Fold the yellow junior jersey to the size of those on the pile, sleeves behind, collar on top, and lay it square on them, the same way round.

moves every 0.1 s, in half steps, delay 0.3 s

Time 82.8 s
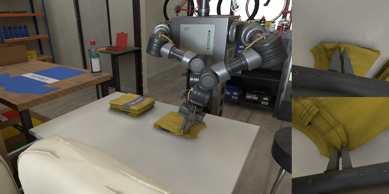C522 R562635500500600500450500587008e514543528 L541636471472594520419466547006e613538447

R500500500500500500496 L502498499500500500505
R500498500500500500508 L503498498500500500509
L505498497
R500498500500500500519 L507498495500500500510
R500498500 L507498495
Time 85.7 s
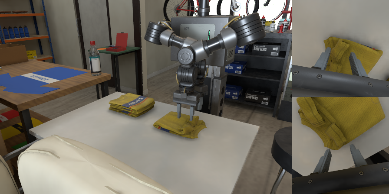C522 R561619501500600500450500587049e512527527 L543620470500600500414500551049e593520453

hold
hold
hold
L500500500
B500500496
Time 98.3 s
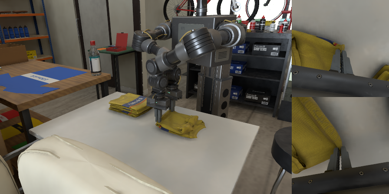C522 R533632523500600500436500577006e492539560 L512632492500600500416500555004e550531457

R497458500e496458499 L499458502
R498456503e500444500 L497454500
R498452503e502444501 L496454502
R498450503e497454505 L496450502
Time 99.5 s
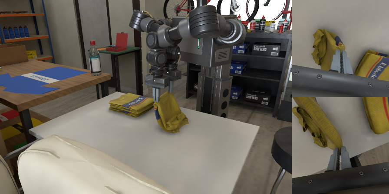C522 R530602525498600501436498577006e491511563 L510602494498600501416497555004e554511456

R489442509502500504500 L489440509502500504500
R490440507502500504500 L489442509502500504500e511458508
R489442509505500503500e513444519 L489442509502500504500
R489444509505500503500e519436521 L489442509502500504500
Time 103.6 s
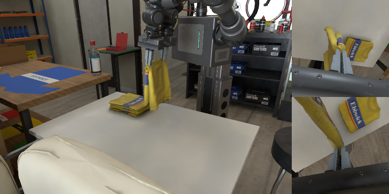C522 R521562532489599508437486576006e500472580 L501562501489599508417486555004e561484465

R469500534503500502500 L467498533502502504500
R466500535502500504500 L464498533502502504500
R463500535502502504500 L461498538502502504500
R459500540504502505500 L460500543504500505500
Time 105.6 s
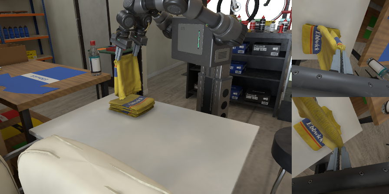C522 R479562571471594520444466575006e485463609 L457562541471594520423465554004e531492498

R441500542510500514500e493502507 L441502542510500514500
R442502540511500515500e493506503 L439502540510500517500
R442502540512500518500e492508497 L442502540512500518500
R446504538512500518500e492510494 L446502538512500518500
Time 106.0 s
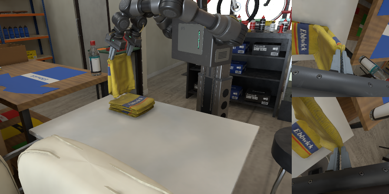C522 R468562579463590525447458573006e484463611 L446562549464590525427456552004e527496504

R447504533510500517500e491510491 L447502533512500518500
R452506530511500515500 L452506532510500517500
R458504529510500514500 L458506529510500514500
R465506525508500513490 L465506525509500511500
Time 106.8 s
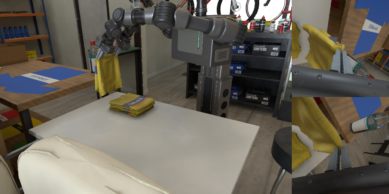C522 R447565593446576537458438566005e481468608 L426564563446576537438435544003e521508512

R499514502500500503500 L499514502
R502516501 L501516498
R503520500 L502520497
R501522498 L501522498
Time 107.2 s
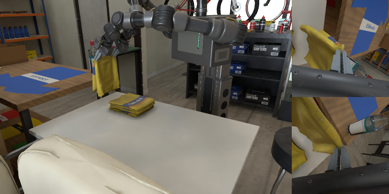C522 R446567594445574538459436565005e479470607 L424567564445575538439433543003e521510513

R501522498 L501522498
R503522500 L500522500
R503524500 L503522500
R503522500 L503522500
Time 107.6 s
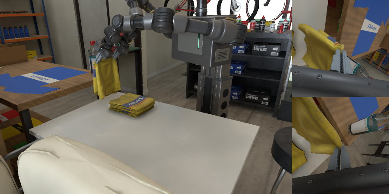C522 R446571594444574538459436565005e478473605 L424571564445575537439433543003e520513512

R501520498 L501520498
R503520500 L503520500
R503518500 L503518500
hold
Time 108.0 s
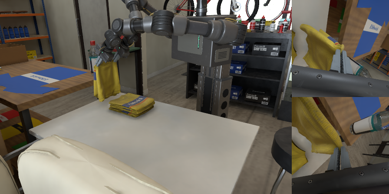C522 R446575594445574538459436565005e476477602 L424575563445575537439433543003e520516511

hold
hold
hold
R500500500 L500500500
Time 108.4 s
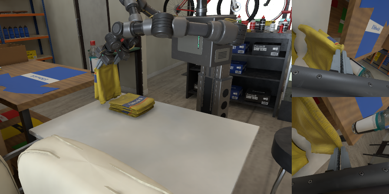C522 R446578594445574538459436565005e475478601 L425578563445575538439433543003e520517511

hold
L501500498
hold
hold
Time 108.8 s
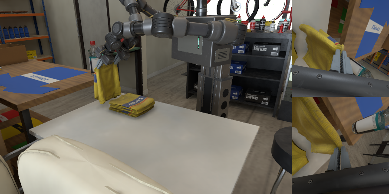C522 R446578594445574538459436565005e475478601 L425578563445575537439434543003e520517511

hold
hold
hold
R503504500 L501504498
R504508498e503502492 L504510498
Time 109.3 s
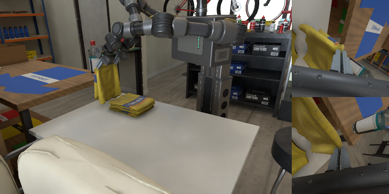C522 R446578594445574538459436565005e475478601 L425578563445575537439434543003e520517511

R505514496e501506488 L505514496
R506514495498500499500e500508490 L506514495
R509516494 L509514494
R512514494 L510516493
R513514492500500497500 L512514494498500499500
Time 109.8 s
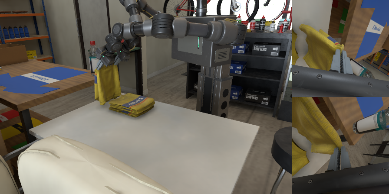C522 R447580593445574538459436565005e475480599 L426580563445575537439433543003e520519509

R514510490 L514510490
R515508489500500497500 L517506490500500497500
R521504488500500497500 L520504485498500496500
R526502484498500496500 L526504484496500495500
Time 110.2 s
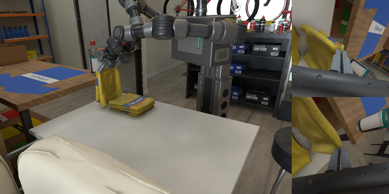C522 R449583592446575537458437566005e475482597 L428583561445575537439434544003e520520506

R528502481496500495500 L528502481495500494500
R532502479495500494500 L532502479496500492500e511478478
R536502477495500494500 L536502477496500492500
R538502473495500494500 L540502472496502492500
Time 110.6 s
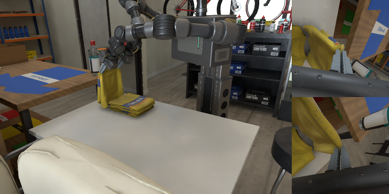C522 R454584589447577536457439567005e476482595 L432584558447577535437437545003e522518502

R541502473496500492500 L542504471494502491500
R541504473496500492500 L540504472496500492500
R538504473496500492500 L539504476496500495500
R537504475495500494500 L536502477498500496500
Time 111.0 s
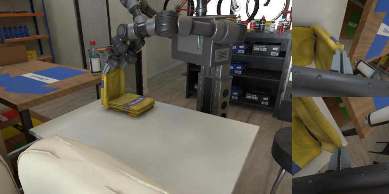C522 R461585584451581533454444569005e478481593 L439585553452581533434442547003e524514496

R535506475496500495500e516498482 L536504477498500496500
R535508478496500495500 L535508475
R533510477496500495500 L533510477498500499500
R532512479496500495500 L531512478
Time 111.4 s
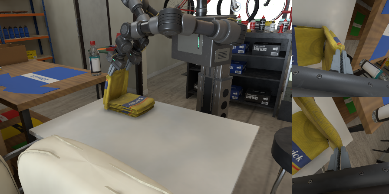C522 R468586579455584530451448570005e480481590 L447585548455584531432445548003e527512490

R528514481498502496500 L528514481498500499500
R528516481498500496500 L528516481
R527516482498500496500 L527516482
R526516484498500496500 L527514482
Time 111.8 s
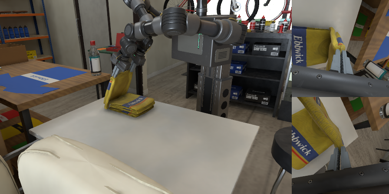C522 R476588574458586529450452572005e483482586 L454588543455584530431446549003e531513483

R523514485498500496500 L523514485
R522514486 L522514486500500497500
R519514487497500498500 L519516487
R518512488 L518514488
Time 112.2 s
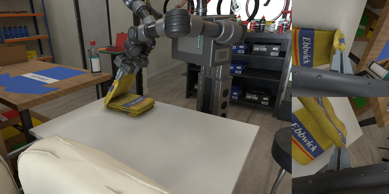C522 R480591571460587528449453572005e484485583 L459591540456584530431446549003e533514478

R515510489 L515512489
R510506493
hold
hold
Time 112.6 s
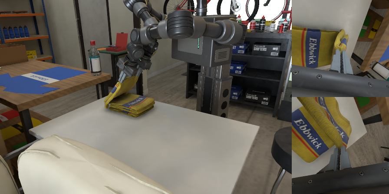C522 R484594568461588526448455573005e485487580 L462594538457585530430447549003e535516475

R500500503
hold
hold
hold
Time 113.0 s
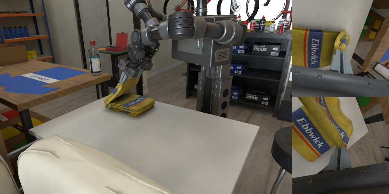C522 R485594567461588526448455573005e485487579 L463594537457585530430447549003e535516475

hold
L502500501
hold
hold
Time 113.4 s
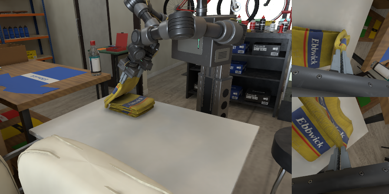C522 R485594567461588526448455573005e485487579 L463594537457585530430447549003e535516475

hold
R505506496 L506504495e503498495
R510512493 L511510491e507500490
R517516490 L515514489e509504487
R519518487 L518518488
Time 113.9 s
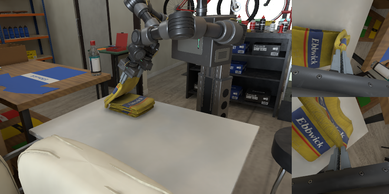C522 R485595567461588526448455573005e485488579 L463595537457585530430447549003e535516475

R519518487 L519520487
R519520487 L519522487
R522522486 L522522486
R523524485 L522524486
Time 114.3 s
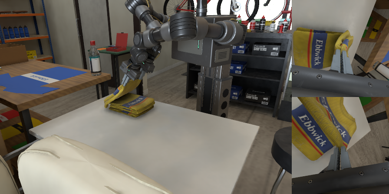C522 R488598565461588527448455573005e487491575 L467598534457585530431447549003e537518472

R524526483e519520474 L523526485
R524526483e519520474 L524526483
R523526485e517522476 L526526484
R525528486e517526476 L524528483
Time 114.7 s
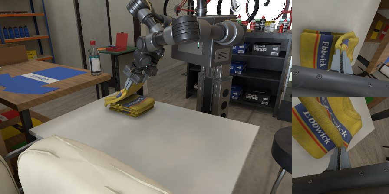C522 R493603562461588526448455573005e490496570 L471603532457585530430447549003e540521468

R525528486 L523528485
R523526485498500499500 L523526485
R523526485500500497500 L523526485
R522526486498500496500 L522528486
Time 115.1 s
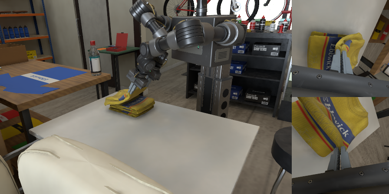C522 R498609558461588526448455573005e494501565 L476609528457585530431447549003e543525464

R520526485498500496500 L520526485
R519526487498500496500e500530490 L519526487
R518524488497500498500e499530492 L517522490
R516522492e504526491 L516522492
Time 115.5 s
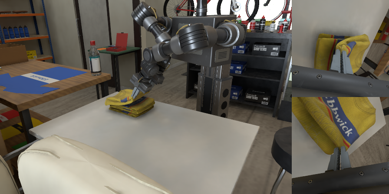C522 R502614556463589526447457573005e496506561 L480614525457585530431447549003e546529460

R513520492e503524492 L513520492
R510516493e499526494 L512518494
R509514494e495528497 L509516494
R508514496e495528497 L506514495
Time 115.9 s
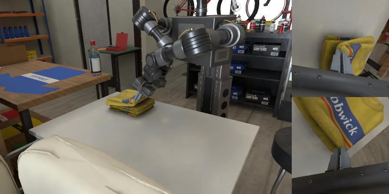C522 R505619553464590525447458574005e497511559 L484619523457585530430447549003e548532458

R505514496e494524498 L505512496
R504512498e500520497 L505510496
R503506500e501510498
Re500504500
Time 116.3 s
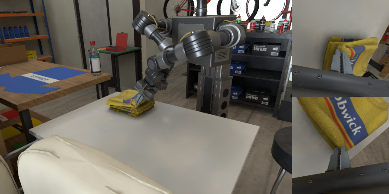C522 R506622552464590525447458574005e496517559 L485621522457585530430447549004e549534457

hold
hold
hold
L500500500500500500510
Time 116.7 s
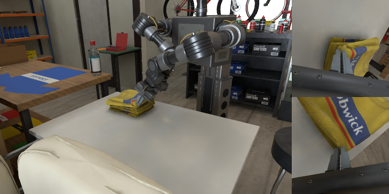C522 R507622552463590525447458574005e496518559 L485622522456585530431447549004e550535457

L500500500500500500504
R500500500501500498510
R500500500501500498506 L500500500500500500497
R503500500498500499512 L500498500500500500504
R503498500
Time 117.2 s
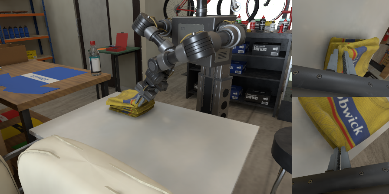C522 R507622552464590525447458574005e496518559 L485622522456585530431447549014e550535457

R501496498498500499513 L502498501500500500508
L503498500
R500498500498500499507 L501496498500500500507
R503496500 L501496498
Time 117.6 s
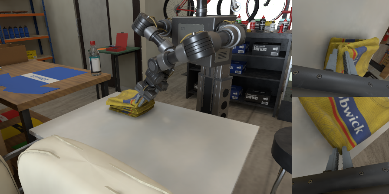C522 R507622552464590524446459574024e495518559 L485622522457585530430447549024e550535457

R503494500500500497508 L503494500500500500507
R503492500500500497500 L503492500
R503490500498500496506 L504488498499500502507
R503486500496500495500 L504486498
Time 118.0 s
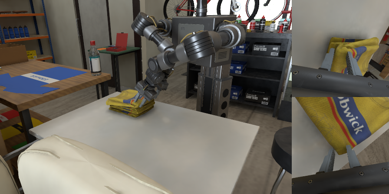C522 R507621552465591524446460574039e495517559 L486621522457585530430447549038e550534456

R502482497496500495505 L505482496500500500505e502478497
R505476496495500494500 L508476496500500497500
R505472496494500491505 L509470494498500496504
R507466497494500488500 L513466492498500496500
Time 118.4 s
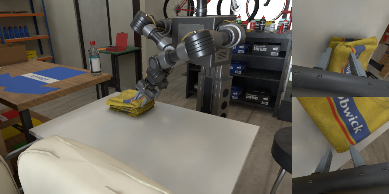C522 R508619552468592522445463575050e493515561 L486619521456585530431447549050e551532456

R507462497492500487505 L514462490496500495506
R505460496491500489500 L517462490495500494500
R505462496493500490506 L518462488495500494505
R505464496493500490500 L520464485496500492500
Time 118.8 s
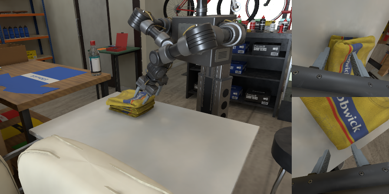C522 R509613551474595518443470576060e488509566 L489613520458586529430449549060e552525455

R507466497493500490505 L524466483496500492506
R506468499494502491500 L528470478494498491500
R506468502496502492506 L532470476495496489506
R508468503494504491500 L534472473494496488500
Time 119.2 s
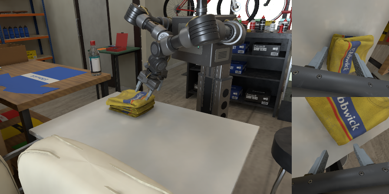C522 R510606550481597512441479578071e483503572 L492605517462589526427454551071e554517455

R507470505494504491506 L538472471494494488506e520454499
R507472505496504492500 L540474467492494487500e521456498
R507472505495504494506 L543474467493492485505e522464496
R508472503495504494500 L547474465493492485500e525466496
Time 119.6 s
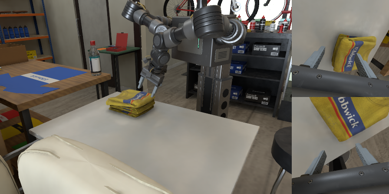C522 R511599550487599509441485580083e479499578 L499600512468592521423461551083e558509454

R508474503495504494505 L548476463493492485506
R508474506496504495500 L549478461492490484500
R507476507496506495505 L548480460492490484504
R507478507496506495500 L548480460492490484500
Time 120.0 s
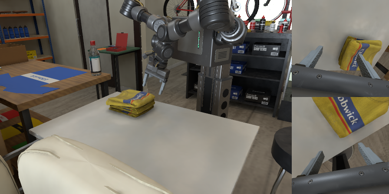C522 R513594551492600505443491581094e477496583 L508594505476596515417471548094e564502452

R507480507496506495504 L549482461493490485505
R508480506498504496500 L548484463493490485500
R508482506498504496504 L545486464493492485503e523474499
R508484506498504496500 L541486466492492487500
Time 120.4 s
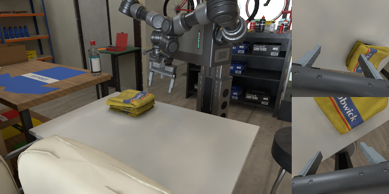C522 R514588553496600502446496584103e475493587 L519590496486599508411484543103e569497451

R505486506498506496503 L540486467492492487504
R504486505498506496500 L540488472494492488500
R504488505 L534488473495492489500
R502492504498502499500 L526494481
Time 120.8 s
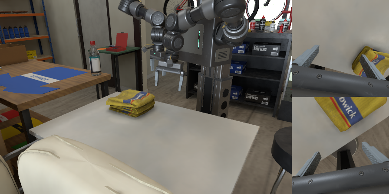C522 R516585554498600501448498585110e474491589 L527587490494600503408493538110e574493451

R502496501 L511496491498498496500
hold
hold
hold
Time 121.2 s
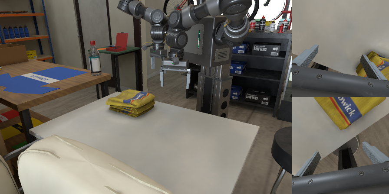C522 R516583554500600500450500587110e473490591 L533585485500600500406500534110e577491450

R491494506500506500500
R479486509500514500500e491486526
R468480514500520500500e488482538
R463478518500522500500 L499500502
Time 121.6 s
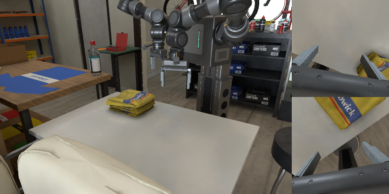C522 R516583554500600500451500587110e473490592 L533585485500600500406500534110e577491450

R457474519500524500500
R454472519500528500500
R451470521500530500500
R448468522500532500500
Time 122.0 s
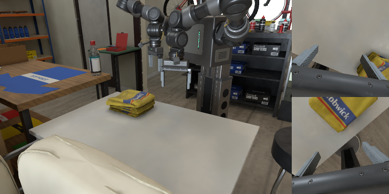C522 R510579557500600500463500593110e470487600 L533585485500600500406500534110e577491450

R445466522500534500500
R444466524503534500500e491480557
R444466524502534501500e504466557
R444466524500534500500e508464557
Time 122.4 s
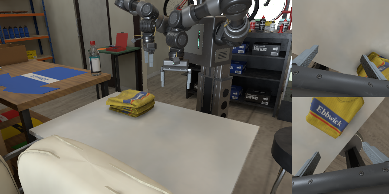C522 R500573561500600499484501599110e466484612 L533585485500600500406500534110e577491450

R447466523500534500500
R447466523500532500500
R448470522500530500500
R451472521502530501500e508480537
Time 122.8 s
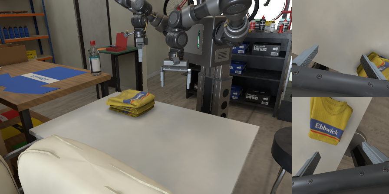C522 R487565567500600500511500599110e467478624 L533585485500600500406500534110e577491450

R456474518502528501500e517472532
R462474515499524502500e516476526
R468478514500520500500
R471482514500518500500
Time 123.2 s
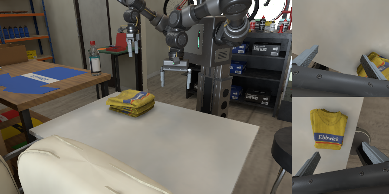C522 R477559571500600500531500595110e468475631 L532585485500600500406500534110e577491450

R481490509
hold
R500500500
hold
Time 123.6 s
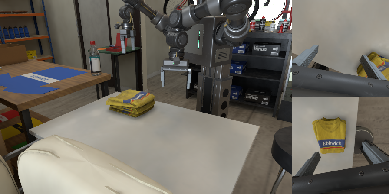C522 R471556573500600500542500591110e469473635 L533585485500600500406500534110e577491450

hold
R489512487500502500491
R477526474500504500481
R468536462500506500500
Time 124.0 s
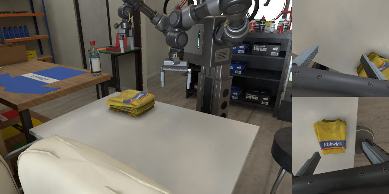C522 R471556573500600500542500591110e469473635 L533585485500600500406500534110e577491450

R467540457502506501477
R464542455
R462546453499504502487
R460550452497506500500
